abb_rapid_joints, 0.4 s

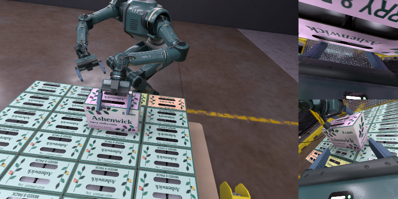R joints 79 -4 -100 58 -11 17 -77, 533 260 608, 16 96 -25, 96 -20 -17, 110. L joints 74 68 -77 87 39 -69 -107, 580 544 612, 53 53 -66, -71 71 0, 110. Torso joints 16. Camera 789 952 1072, -53 -53 -66, -76 65 9
T_ROB_R: MoveAbsJ [79.2,-3.6,-99.7,58.3,-11.1,16.9,-77.2], vmax, fine, tool0;
T_ROB_R: g_MoveTo 110.0;
T_ROB_L: MoveAbsJ [74.5,68.2,-77.0,86.9,38.9,-68.9,-107.2], vmax, fine, tool0;
T_ROB_L: g_MoveTo 109.6;
Set_torso [15.7];

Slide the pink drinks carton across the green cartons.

T_ROB_R: MoveAbsJ [79.2,-3.7,-99.8,57.9,-11.0,17.1,-77.1], vmax, fine, tool0;
T_ROB_L: MoveAbsJ [72.5,68.3,-77.6,98.3,37.4,-76.4,-99.8], vmax, fine, tool0;
T_ROB_L: g_MoveTo 110.0;
Set_torso [14.9];
